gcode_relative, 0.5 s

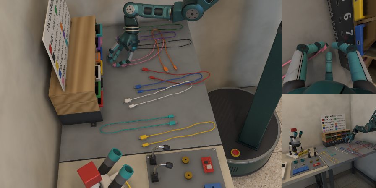R 550 316 34, 39 57 -73, 92 -19 34, 26, tips 0 -23 153, 15 9 152, -20 12 152. Base. Camera -121 1105 1058, 35 -51 -78, -86 -50 -6

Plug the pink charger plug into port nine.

G91 G1 X0.4 Y0.8 Z-11.6 A0.0 B0.0 C0.0 S26.3
